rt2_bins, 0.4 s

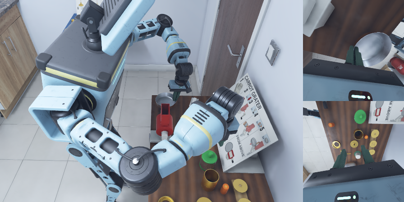R 519 -202 1133, 1 0 -100, 94 34 1, 45. L 353 261 883, -15 -7 -99, -92 -37 17, 3. Base. Camera 385 -692 1798, -13 70 -70, 98 18 0

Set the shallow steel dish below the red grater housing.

0 128 128 128 128 128 128 150 124 75 120 128 128 170 255 128 128 128
